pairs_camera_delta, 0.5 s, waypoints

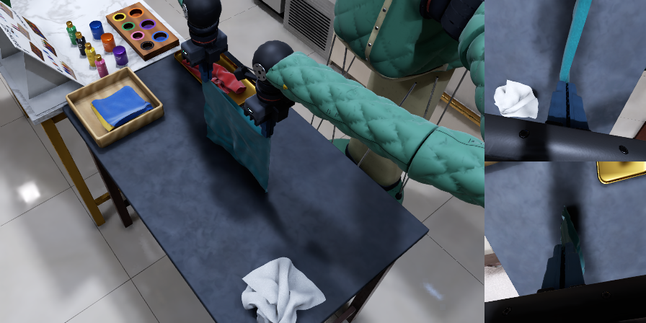R -95 -228 1189, -2 60 80, 79 -48 38, 2. L 60 -73 1059, -2 59 80, 79 -48 37, 1. Base. Camera 1104, 0 -58 -81

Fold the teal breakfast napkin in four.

R: position x=-49 y=+51 z=+5 rotation rx=+0.7 ry=+0.9 rz=-0.6 grip=+3 | L: position x=-49 y=+51 z=+6 rotation rx=+0.7 ry=+1.1 rz=-0.4 grip=-1 | base forward=+0 left=+0 turn_left=+0.0
